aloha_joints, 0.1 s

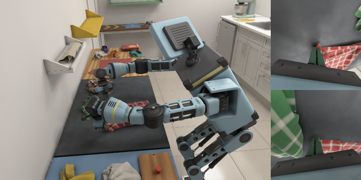R joints 120 16 -80 41 101 -95 84, 665 -157 824, -18 29 -94, -85 -53 0, 2. L joints 119 14 -76 41 -82 95 -165, 666 136 824, -17 -31 -94, -17 -93 34, 3. Torso joints 294. Base. Camera 529 1168 1600, -4 -88 -46, -100 7 -4
[2.069, 0.248, -1.325, 0.709, -1.439, 1.659, -2.874, 0.02, 2.096, 0.280, -1.401, 0.711, 1.756, -1.661, 1.461, 0.02, 0.294, 0.000, 0.000, 0.000]

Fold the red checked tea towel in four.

[2.068, 0.250, -1.328, 0.711, -1.445, 1.658, -2.874, 0.04, 2.097, 0.278, -1.404, 0.708, 1.753, -1.664, 1.459, 0.00, 0.294, 0.000, 0.000, 0.000]
